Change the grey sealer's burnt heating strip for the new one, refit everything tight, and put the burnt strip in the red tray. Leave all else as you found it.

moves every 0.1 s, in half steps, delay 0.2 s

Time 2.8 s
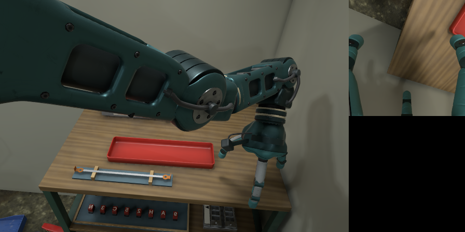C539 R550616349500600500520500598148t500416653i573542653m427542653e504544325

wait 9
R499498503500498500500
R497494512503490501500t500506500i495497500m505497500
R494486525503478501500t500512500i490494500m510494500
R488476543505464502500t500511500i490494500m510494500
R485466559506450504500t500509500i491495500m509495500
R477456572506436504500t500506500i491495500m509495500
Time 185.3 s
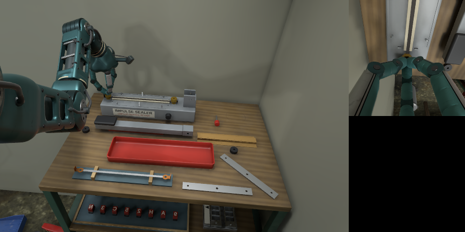C539 R443619438500600501462501407000t500493653i505503653m493504653e442583360

R500490500498580501500
R499492498500612500500
R499496498502622499500
R498498501502624499500
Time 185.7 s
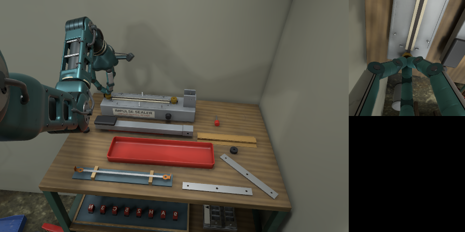C539 R443618438500600499454499411000t500492653i506503654m493504653e441582361

R500502504500622500500
R502516504499588498500
R502536499t500505497i494496496m505497497
R499538498500478500500
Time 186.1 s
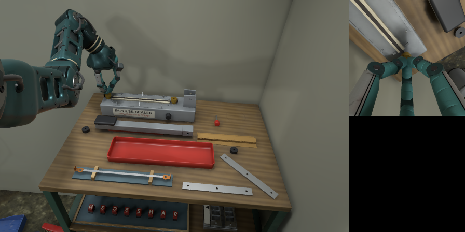C539 R443618438499600500402499479000t500492653i506503653m493504653e436570370

R499536498498428501500t500507497i491495496m508495496
R499534498496396500500i491495496m508495496
R499534498496382500500
R501536497497376499500i490494496
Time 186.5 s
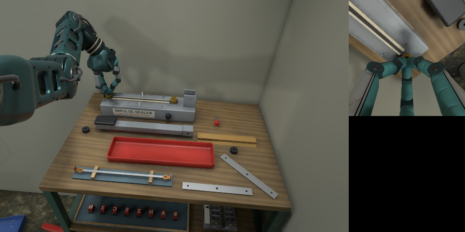C539 R443619438500600502403501474000t500492653i505503652m493504652e436570369

R500536496497374499500
R501524497497396499500i490494495
R501502497498444501500i492495495
R502490499498502501500
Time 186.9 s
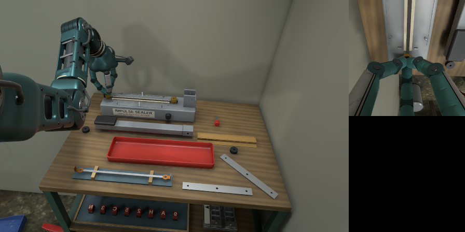C539 R443619438501600501456501410000t500492653i505503653m493504653e441583361

R500488500498564501500
R499490498500604500500
R499496498502620499500
R498500501502624499500
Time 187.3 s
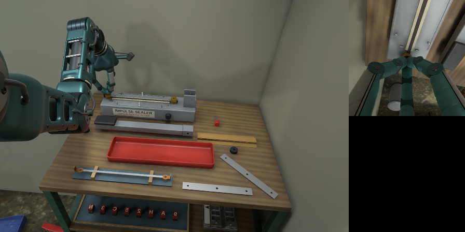C539 R443618438500600499460499409000t500492653i506503653m493504653e442583361

R498500505502624499500
R502510504501602497500
R503530501499554498500t500505498i493496497m506497497
R499540498500496500500
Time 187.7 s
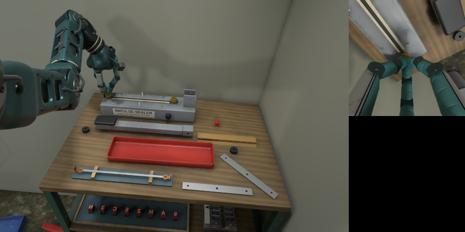C539 R443618438499600500404499473000t500492653i506503653m493504653e436571369

R499536498501442502500t500506497i492496496m507496496
R497536499496404502500t500507496i491495495m508495495
R499536498496384500500
R499536498496378500500
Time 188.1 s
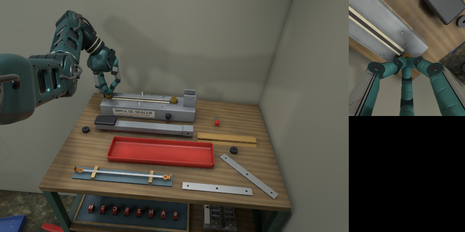C539 R443619438500600502402501479000t500492653i505503653m493504653e436569370

R499536498497374499500
R501530497497384499500
R501508497498428501500
R501490497498482501500
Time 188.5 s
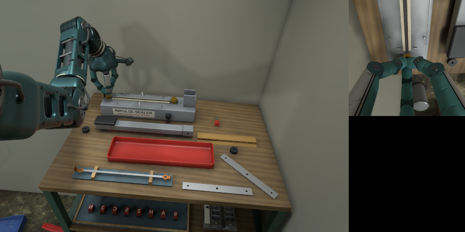C539 R443619438500600501450501413000t500492652i505503652m493504652e441582361

R500488500500548500500
R497490499500596500500
R499496498500618500500
R498496501502622499500
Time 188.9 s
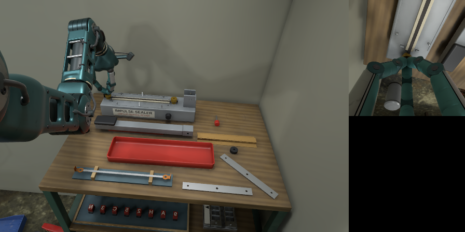C539 R443618438500600499465499406000t500492653i506503653m493504653e442583360

R500500504502622499500
R502500504501612497500
R503498501501570497500
Rt500505498i494496497m505497498
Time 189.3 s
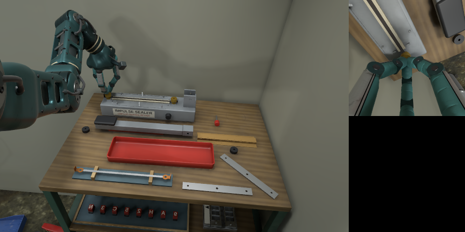C539 R443618438499600500406499466000t500492653i506503653m493504653e437572368

hold
Rm505497497
hold
hold
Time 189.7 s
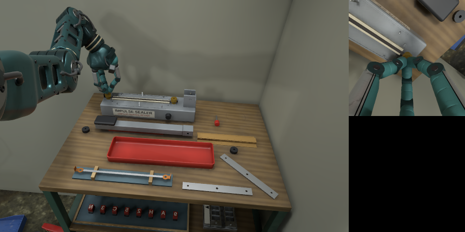C539 R444617438501600500400501496000t500492653i506503653m493504653e436565372

R498502501
R498502501t500504497i494497496
hold
hold
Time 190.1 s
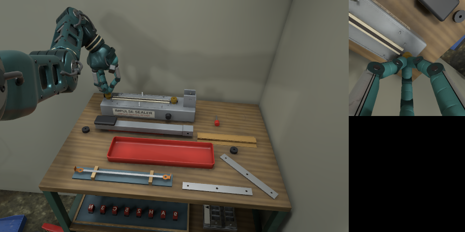C539 R443618438501600500400501496000t500492653i506503654m493504653e436565372

Rt500504498
Ri495497497
R500516500
R500538500
R500540500498472501500
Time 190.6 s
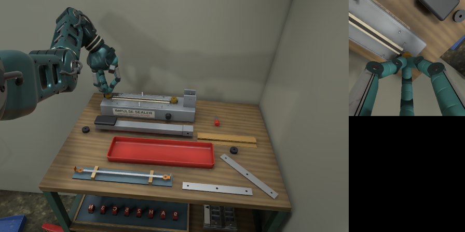C539 R443618438501600500400501496000t500492652i506504653m493504653e436565372

R500536500498430501500t500506497i491495496m506496496
R500536500496400500500t500507497m507496496
R500536500496384500500
R500536500496378500500
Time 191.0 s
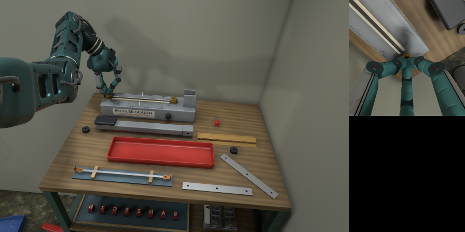C539 R443619438500600501406501465000t500492652i506503652m493504652e436570370

R499536498497376499500m508496496
R502526499497394499500i491495496
R502504499498440501500
R502490499498496501500
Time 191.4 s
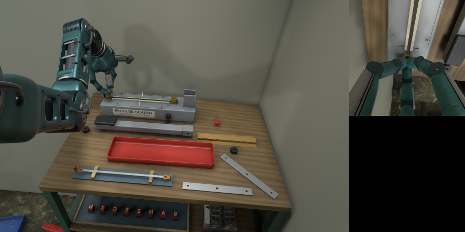C539 R443619438501600501464501407000t500493652i505503652m493504652e441582361

R500490500498560501500t500508497
R499490498500602500500m508495496
R499496498500620500500
R498498501502624499500
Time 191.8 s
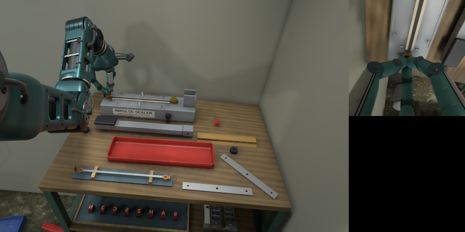C539 R443618438500600499454499411000t500492653i506503653m493504652e442583360

R500500504502624499500
R502508504501604497500
R501528502499558498500t500506497i492495496m506496496
R499540498500504500500t500505498i493496497m505497497
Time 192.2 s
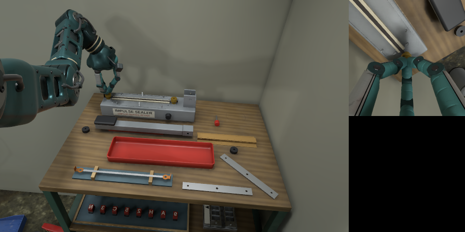C539 R443618438500600500402500480000t500493653i506503653m493504653e436572369

R498536496499448503500i493496497m506496497
R499538498496408502500t500507497i491495496m508495496
R500538500496386500500
R499538498497376499500
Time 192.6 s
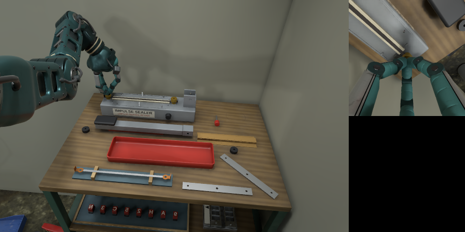C539 R443619438500600502404501472000t500493653i505503653m493504653e436568370

R499538498497374499500
R502534499497382499500
R502514499497422499500
R502494499498476501500
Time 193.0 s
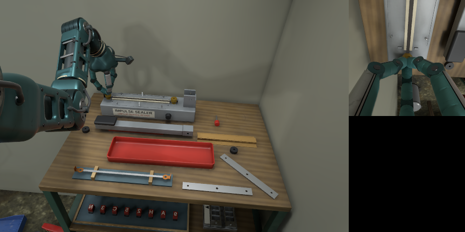C539 R443619438500600501458501409000t500493653i505503653m493504653e441582361

R500490500498542501500i491495495
R500492500500592500500
R499496498502616499500
R498496501502622499500
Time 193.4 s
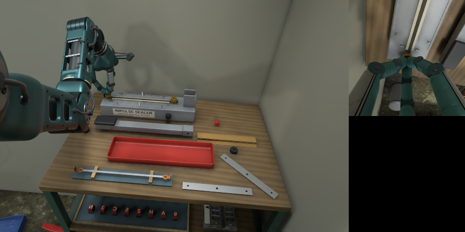C539 R443618439500600499459499409000t500492653i506503654m493504653e442583360

R499498503502624499500
R500504504502616499500
R501524502502574499500
R502540499499522498500t500505497i493496496m505497497
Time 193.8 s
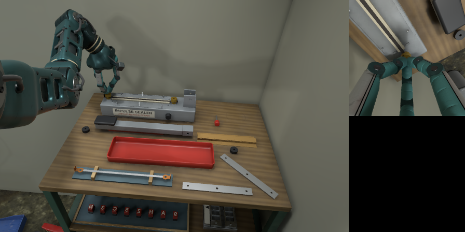C539 R443618438500600500404500474000t500492653i506503653m493504653e437573368

R499538498498462501500i494497497
R499538498496416502500t500507496i491495495m508495495
R499538498496390500500t500507497
R501536497496378500500
